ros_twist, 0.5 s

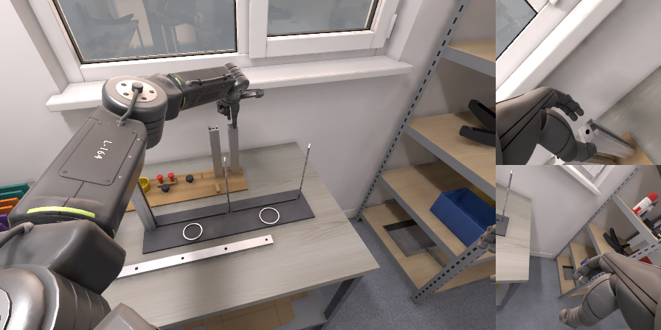R 489 -187 300, 1 2 -100, 100 9 1, 46, tips 12 10 105, 20 69 106, 5 69 106, -8 34 56, -18 33 50. L 690 459 245, 0 0 -100, -70 -72 0, 43, tips 13 -12 105, 20 -67 106, 5 -67 105, -8 -34 55, -18 -32 50. Base. Head 32 41. Camera 126 45 667, 63 40 -66, 53 -85 0

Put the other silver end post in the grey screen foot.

right_twist: {linear: {x: -0.001, y: 0.000, z: 0.000}, angular: {x: 0.00, y: 0.00, z: 0.00}}
right_gripper: {position: 0.047}
right_thumb: {thumb_x: 0.000, thumb_y: 0.000, thumb_z: 0.000}
right_index: {index_x: 0.000, index_y: 0.000, index_z: 0.000}
right_middle: {middle_x: 0.000, middle_y: 0.000, middle_z: 0.000}
right_ring: {ring_x: 0.000, ring_y: 0.000, ring_z: 0.000}
right_little: {little_x: 0.000, little_y: 0.000, little_z: 0.000}
left_twist: {linear: {x: 0.001, y: 0.002, z: -0.020}, angular: {x: 0.00, y: 0.00, z: 0.00}}
left_gripper: {position: 0.043}
left_thumb: {thumb_x: 0.000, thumb_y: 0.000, thumb_z: 0.000}
left_index: {index_x: 0.000, index_y: 0.000, index_z: 0.000}
left_middle: {middle_x: 0.000, middle_y: 0.000, middle_z: 0.000}
left_ring: {ring_x: 0.000, ring_y: 0.000, ring_z: 0.000}
left_little: {little_x: 0.000, little_y: 0.000, little_z: 0.000}
cmd_vel: {linear: {x: 0.000, y: 0.000}, angular: {z: 0.000}}
head: {pan: 0.00, tilt: 0.00}
